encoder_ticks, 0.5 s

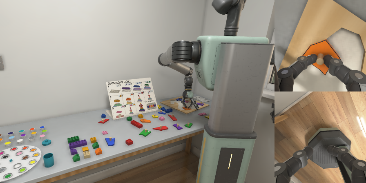R joints 82 116 -119 135 -65 -21 -79, 150 -458 94, -7 0 -100, -100 -4 7, 24, tips 0 -22 145, 23 102 129, 0 20 146, -23 102 129. L joints 78 13 -107 76 -65 -4 37, 528 33 35, -2 -7 -100, 44 90 -7, 8, tips 0 14 145, 23 -88 141, 0 -12 147, -23 -88 141. Torso joints 781. Base. Camera -906 460 608, 95 1 -30, 2 -100 3
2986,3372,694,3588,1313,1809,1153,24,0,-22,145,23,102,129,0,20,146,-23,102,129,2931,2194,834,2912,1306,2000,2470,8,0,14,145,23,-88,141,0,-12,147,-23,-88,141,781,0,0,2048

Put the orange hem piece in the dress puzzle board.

2986,3372,694,3588,1313,1809,1153,25,0,-22,145,23,102,129,0,20,146,-23,102,130,2931,2194,834,2912,1306,2000,2470,26,0,25,145,23,-98,133,0,-19,147,-23,-98,133,781,0,0,2048
